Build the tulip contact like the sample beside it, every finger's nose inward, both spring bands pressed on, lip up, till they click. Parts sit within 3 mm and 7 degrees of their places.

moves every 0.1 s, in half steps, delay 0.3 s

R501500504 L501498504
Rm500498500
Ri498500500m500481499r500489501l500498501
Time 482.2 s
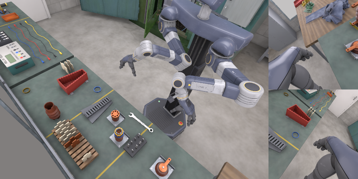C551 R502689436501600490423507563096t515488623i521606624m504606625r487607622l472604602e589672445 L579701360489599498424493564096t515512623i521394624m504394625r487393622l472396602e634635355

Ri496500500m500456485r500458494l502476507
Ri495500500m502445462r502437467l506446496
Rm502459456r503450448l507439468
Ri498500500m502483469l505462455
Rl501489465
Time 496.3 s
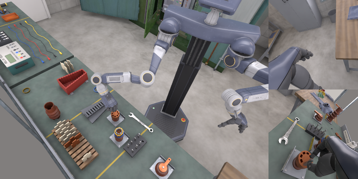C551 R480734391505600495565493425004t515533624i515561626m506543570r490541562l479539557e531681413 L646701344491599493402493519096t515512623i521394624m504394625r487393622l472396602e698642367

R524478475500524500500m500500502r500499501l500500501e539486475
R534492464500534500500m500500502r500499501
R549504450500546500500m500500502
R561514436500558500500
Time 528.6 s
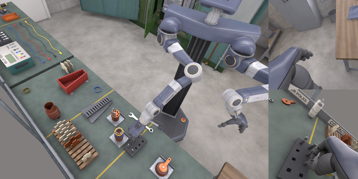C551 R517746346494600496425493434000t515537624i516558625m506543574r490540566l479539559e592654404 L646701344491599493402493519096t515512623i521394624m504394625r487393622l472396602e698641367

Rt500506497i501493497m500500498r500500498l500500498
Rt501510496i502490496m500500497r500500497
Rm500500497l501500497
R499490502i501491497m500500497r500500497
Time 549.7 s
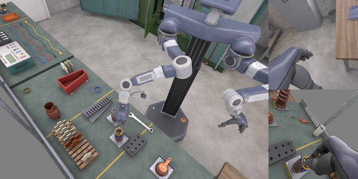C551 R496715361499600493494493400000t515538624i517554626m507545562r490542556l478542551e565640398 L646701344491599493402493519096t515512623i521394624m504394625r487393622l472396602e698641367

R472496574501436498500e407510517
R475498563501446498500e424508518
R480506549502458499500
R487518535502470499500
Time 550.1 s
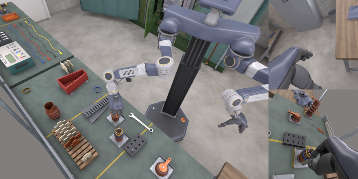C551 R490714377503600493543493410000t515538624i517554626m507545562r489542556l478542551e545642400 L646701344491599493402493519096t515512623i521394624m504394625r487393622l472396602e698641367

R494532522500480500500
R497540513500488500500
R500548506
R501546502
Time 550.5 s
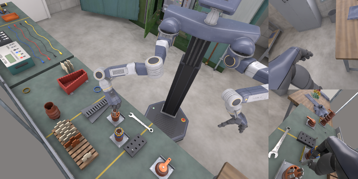C551 R486717384504600495563493423000t515538624i517554626m507545562r489542556l478542551e536645402 L646701345491599492402493519096t515512623i521394624m504394625r487393622l472396602e698641367

R501534502e493514504
R501520502
R501508504
hold
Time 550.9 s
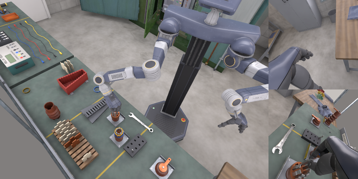C551 R486727385505600495566493425000t515538624i517554626m507545562r489542556l478542551e534652403 L646701344491599493402493519096t515512623i521394624m504394625r487393622l472396602e698641367

R501498502
Rt503511497r500501500
R501498502498502499500
R499500502493506496500
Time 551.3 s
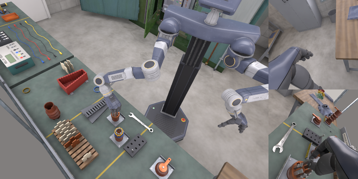C551 R486729385504600495565493425000t515538624i517554626m507545562r489542556l478542551e533653403 L646701345491599493402493519096t515512623i521394624m504394625r487393622l472396602e698641367

R499502504491506496500
R501504504495504497500
R501504502
R501506502
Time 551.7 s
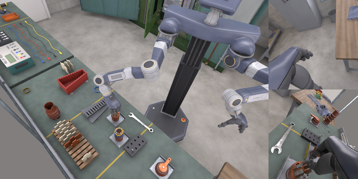C551 R486729385506599492563490423000t516538624i517554626m507545562r490543556l478542551e532653404 L646701344491599493402493519096t515512623i521394624m504394625r487393622l472396602e698641367

R501506502
R501508502
R501508502
R501510502
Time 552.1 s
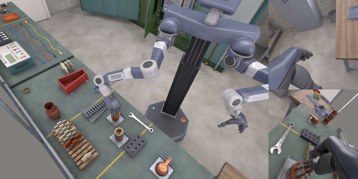C551 R486730385507599490562488423000t516538624i517554626m507545562r490543556l478542551e531654404 L646701344491599493402493519096t515512623i521394624m504394625r487393622l472396602e698641367

R501510502
R501510502
R501506502
R502502501
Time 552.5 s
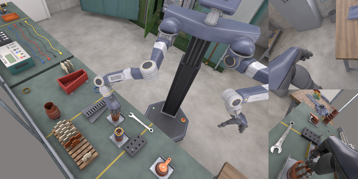C551 R486733385507599490562488423000t516538624i517554626m507545562r490543556l478542551e531655405 L646701344491599493402493519096t515512623i521394624m504394625r487393622l472396602e698641367

hold
hold
hold
hold
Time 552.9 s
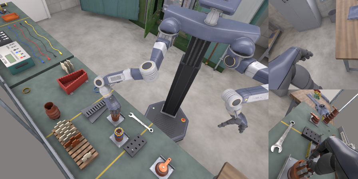C551 R486734385507599490562488423000t516538624i517554626m507545562r490543556l478542551e531656405 L646701344491599493402493519096t515512623i521394624m504394625r487393622l472396602e698641367

hold
R501500502
R502500501
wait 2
R501500502t502510497i501490497
Rt501504499i500496499
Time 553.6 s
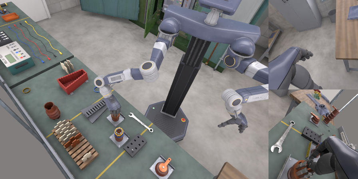C551 R486734385507599490562488423000t516538624i517554626m507545562r490543556l478542551e531656405 L646701344491599492402493519096t515512623i521394624m504394625r487393622l472396602e698641367

Rt500499500i500501500
Rt500498500i500502500
Rt500497500i500503500
Rt500496500i500504500
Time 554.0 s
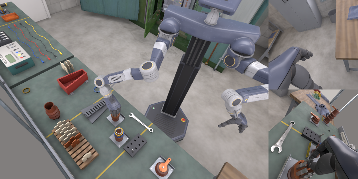C551 R486734385507599490562488423000t515537624i516554626m507545562r490543556l478542551e531656405 L646701344491599492402493519096t515512623i521394624m504394625r487393622l472396602e698641367

Rt500496500i499505500m500499504r500498503l501498502
Rt500499500r500499503l501498503
Ri499502499m500499508r500498506l501498505
Rr500500504l500499504
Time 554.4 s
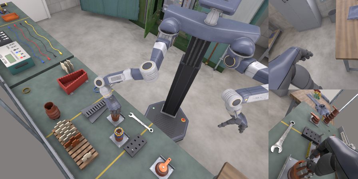C551 R486734385507599490562488423003t515533625i517558626m507545563r490543556l478542551e531656405 L646701344491599493402493519096t515512623i521394624m504394625r487393622l472396602e698641367

R501498502r500500502
R501486502m500500502r500500502l500500502
R502470499m500500502r500500502
R505462495500506500500m500500502r500500502l501500502e512470493
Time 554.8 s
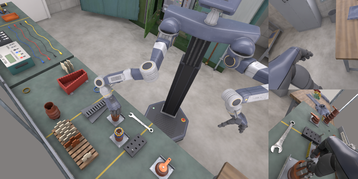C551 R486734385507599490562488423004t515533625i516561625m507543571r490541562l478539556e531656405 L646701344491599493402493519096t515512623i521394624m504394625r487393622l472396602e698641367

R509464487500514500500m499500502r500500502l501500502
R516474473500522500500
R520486459500532500500m500500501
R528498443502546499500r500499501
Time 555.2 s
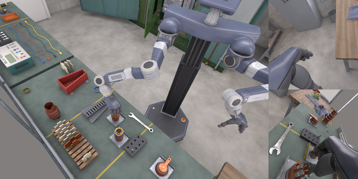C551 R487728384506599490560488421004t515533625i516561625m507543573r490541564l479539559e534651403 L646701344491599492402493519096t515512623i521394624m504394625r487393622l472396602e698641367

R536506426502558499500e584474480
R542510416502564501500e595476483
R545512411502570501500e603482489
R546514411502572501500e605486497
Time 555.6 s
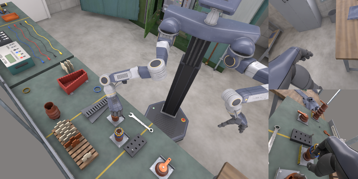C551 R491726375504599490540489409004t515533625i516561625m506543574r490541565l479539560e543648400 L646701345491599492402493519096t515512623i521394624m504394625r487393622l472396602e698641367

R545518411502572501500e594490504
R538518419502566499500e572492507
R533518431500556500500e550496507
R529516438501548502500
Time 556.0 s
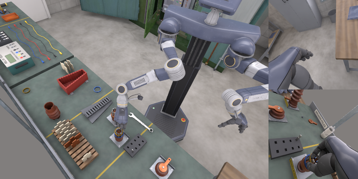C551 R500729356499600491490491401004t515533625i516561625m507543574r490540566l479539560e564643398 L646701344491599493402493519096t515512623i521394624m504394625r487393622l472396602e698641367

R524514450501540502500
R516508460498530501500
R512506468498524499500
R511510472500524500500
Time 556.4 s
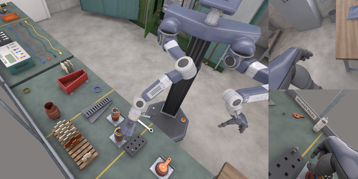C551 R509734339496600494446493416004t515533625i516561625m507543574r490540566l479539560e576640399 L647701344491599493402493519096t515512623i521394624m504394625r487393622l472396602e698641367

R512518476500524500500
R513526480500520500500
R507534488500516500500
R502536493500510500500
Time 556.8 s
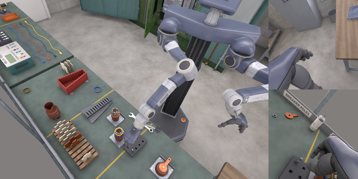C551 R511735332495600495433493426004t515533625i516561625m507543574r490540566l479539560e580647400 L646701344491599493402493519096t515512623i521394624m504394625r487393622l472396602e698641367

R499532498
R499524502
R499512504
hold
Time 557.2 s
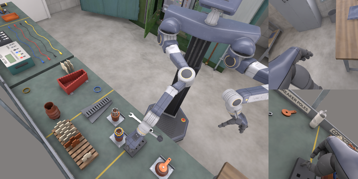C551 R513743327494600496425493434004t515533625i516561625m507543574r490540566l479539560e582664402 L647701344491599493402493519096t515512623i521394624m504394625r487393622l472396602e698641367

hold
hold
hold
hold
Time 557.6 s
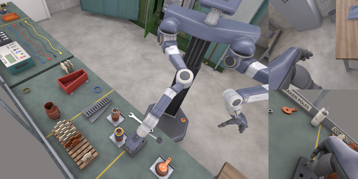C551 R513746328494600496425493434004t515533625i516561625m507543574r490540566l479539560e582665403 L647701344491599493402493519096t515512623i521394624m504394625r487393622l472396602e698641367

R497498503
hold
R497498503
hold
R499498504
hold
Rt500505500i501496500
hold
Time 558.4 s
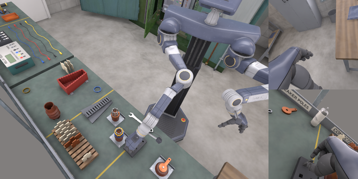C551 R513746328494600496425493434004t515533625i516561625m507543574r490540566l479539560e581665402 L646701344491599493402493519096t515512623i521394624m504394625r487393622l472396602e698641367

Rt500505500i500496500
Rt500505500i500496500
Rt500505500i500496500
Rt500503499i500497499
Rt500507497i501493497m500500498r500500498l500501498
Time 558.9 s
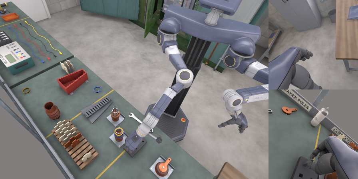C551 R513746328494600496425493434000t515537625i516557625m507543574r490540566l479539560e582665402 L647701344491599493402493519096t515512623i521394624m504394625r487393622l472396602e698641367

Rt501511495i502489495m500500497r500500497l501500497
R499492502m500500497r500500497l501500497
R499476502t502512496m500500497r500500497l501500497
R500458506499502498500m500500497r500500497
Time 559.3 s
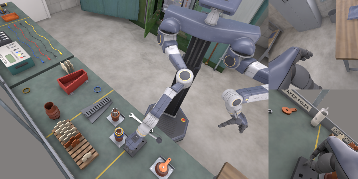C551 R513746328494600496425493434000t515538625i516556625m507543574r490540566l479539559e582665402 L647701344491599493402493519096t515512623i521394624m504394625r487393622l472396602e698641367

R497444511499504498500m500500497r500500497l500500498e509456494
R491438521500506500500t501511496m500500497r500500497l500500498
R487444535500512500500
R479450551500518500500m500500497r500501497l500501498
